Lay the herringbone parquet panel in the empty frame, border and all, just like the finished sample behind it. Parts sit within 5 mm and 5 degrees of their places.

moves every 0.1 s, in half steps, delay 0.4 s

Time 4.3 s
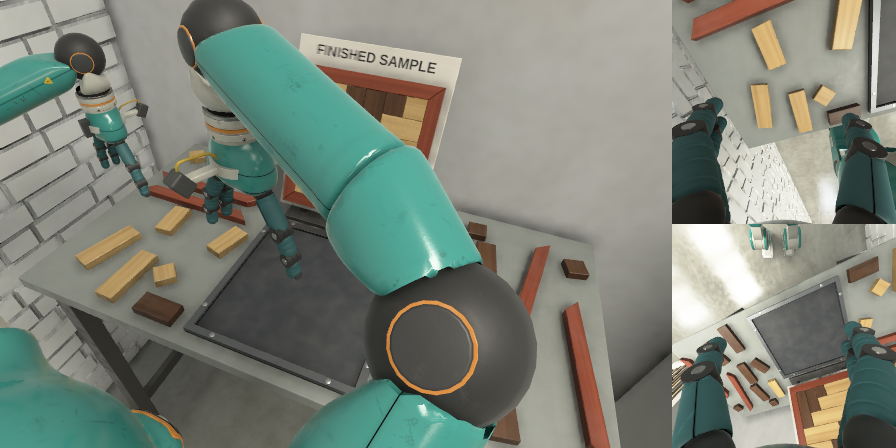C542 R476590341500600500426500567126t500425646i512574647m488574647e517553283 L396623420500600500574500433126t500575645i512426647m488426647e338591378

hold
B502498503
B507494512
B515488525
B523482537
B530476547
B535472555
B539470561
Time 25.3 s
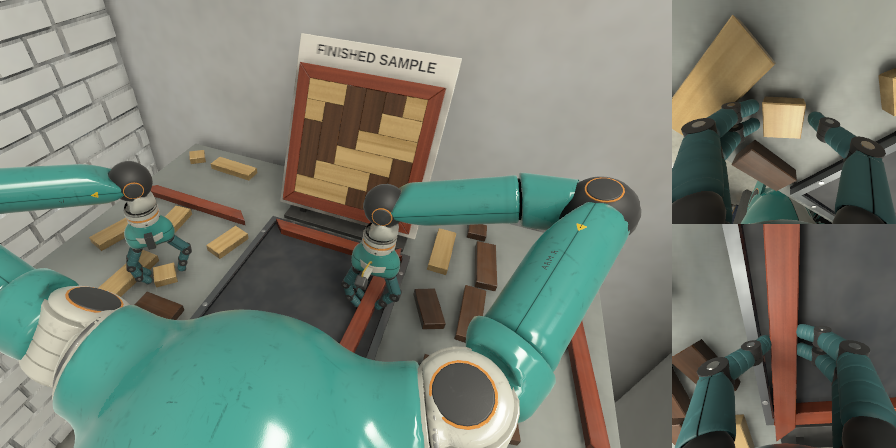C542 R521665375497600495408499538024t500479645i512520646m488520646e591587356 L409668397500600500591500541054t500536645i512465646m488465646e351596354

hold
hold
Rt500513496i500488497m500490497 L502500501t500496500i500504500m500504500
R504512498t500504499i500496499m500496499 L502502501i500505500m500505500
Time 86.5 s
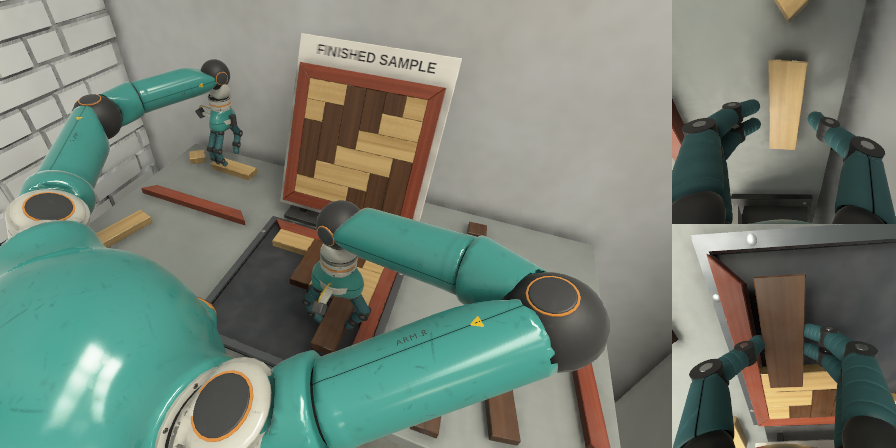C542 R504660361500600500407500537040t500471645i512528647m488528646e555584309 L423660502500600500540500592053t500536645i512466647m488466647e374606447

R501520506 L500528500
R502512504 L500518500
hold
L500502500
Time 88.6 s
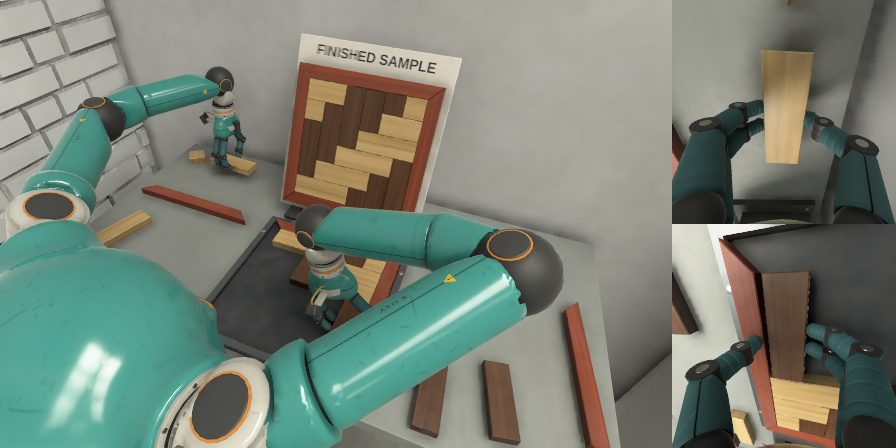C542 R509665361522597491410524536048t500467645i512533647m488532646e550583323 L425663502500600500541500591039t500529645i512472646m488472646e375608447

Ri500498500m500498500 L500500500t500485496i500512497m500512497
Rt500497500i500501500m500500501 L500498500
R497494500m500500501 L502492494i500511497
R496484502 L506484484t500486496m500511497
R505470497m500500499 L514474457
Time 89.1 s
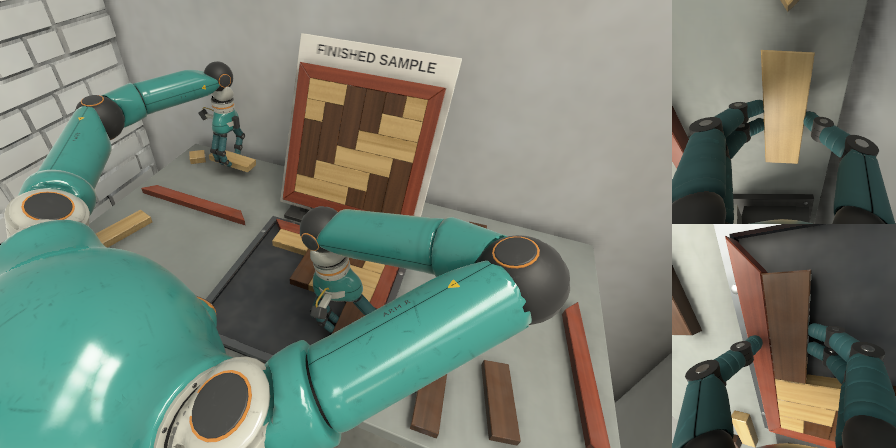C542 R510665361522597491410524536050t500467645i512534647m488534646e551583321 L425661502500600500540500591039t500529645i512472646m488473647e375607447

R525460489502498504500m500500499 L524470427
R558466470504494508500 L534480399498498499500
R589482455504492511500e527508364 L544492381
R614494444504492514500e518520341 L549498372e488486493
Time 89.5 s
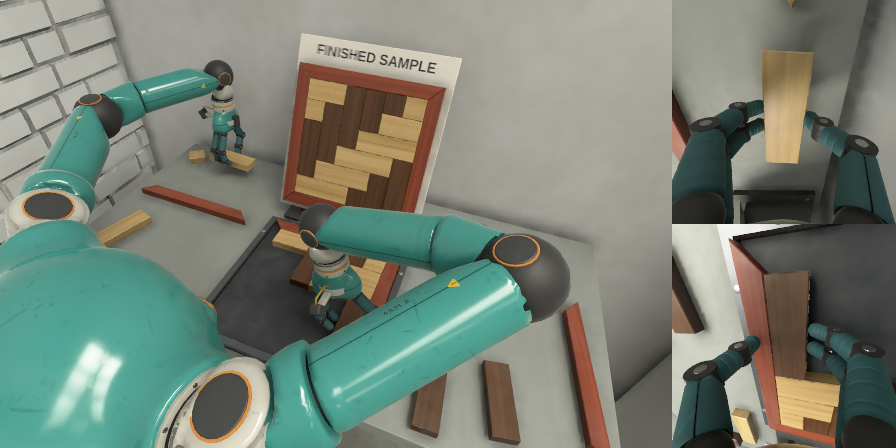C542 R511662361522597491410524535053t500464645i512535647m488534647e551582319 L427658497500600500540500591039t500529645i512472646m488472647e373605446

R626498438504490517500 L552498372
R633500433504488517500 L553498373498498499500
R636500433504488514500 L557500371
R632500435504488511500 L556498375497498500500
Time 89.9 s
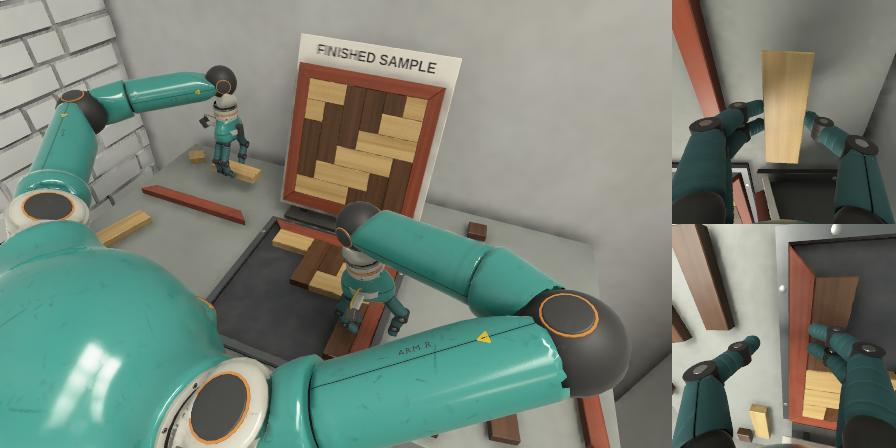C542 R524657354516599494407517532053t500464645i512535647m488534646e555582301 L435655477501600500540500592039t500529645i512472646m488473647e368603445

R628500437501488508500 L559500375499498502500
R610502446499490504500 L560500378
R588506456499492502500 L562498378498498499500e589500506
R557512472 L565498380e602496499
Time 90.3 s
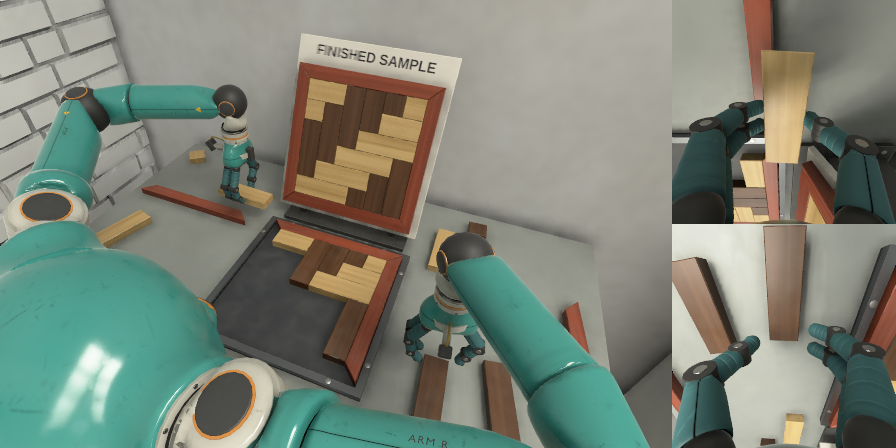C542 R552657340504600499403504525053t500464645i512535647m488534646e554589270 L447655450501600500539499592039t500529645i512472646m488473647e371602446

R529516487500496497500 L567500381e614496491
R511512496 L568502380499498502500
L568500383
L570498384498498499500
